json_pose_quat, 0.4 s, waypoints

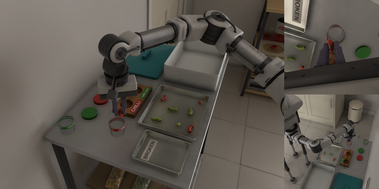R 677 317 88, 0 -1 -100, 60 80 -1, 14. Base. Camera 224 698 616, 54 -58 -62, -74 -68 -1
{"arm": {"position": [0.677, 0.317, 0.088], "rotation": [0.001, 0.319, 0.948, -0.004], "gripper": 0.014}, "base": [0.000, 0.000, 0.000]}

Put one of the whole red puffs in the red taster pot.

{"arm": {"position": [0.680, 0.335, 0.087], "rotation": [0.001, 0.322, 0.947, -0.001]}}
